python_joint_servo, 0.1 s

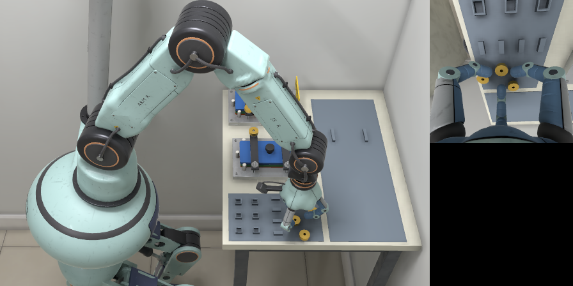R joints 12 19 117 4 34 -71, 394 -89 28, 0 0 -100, 56 83 0, 35, tips 0 -26 133, 22 13 133, -22 13 133. Torso joints 192. Base. Camera 194 -843 1209, 0 64 -77, 100 -1 -1
arm.servo_j([0.212, 0.327, 2.036, 0.072, 0.598, -1.245])
arm.gripper.move(0.035)
arm.move_thumb(0.000, -0.026, 0.133)
arm.move_index(0.022, 0.013, 0.133)
arm.move_middle(-0.022, 0.013, 0.133)
torso.move(0.192)
base.move(0.000, 0.000, 0.000)

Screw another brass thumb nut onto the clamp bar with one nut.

arm.servo_j([0.210, 0.362, 2.046, 0.076, 0.554, -1.248])
arm.gripper.move(0.036)
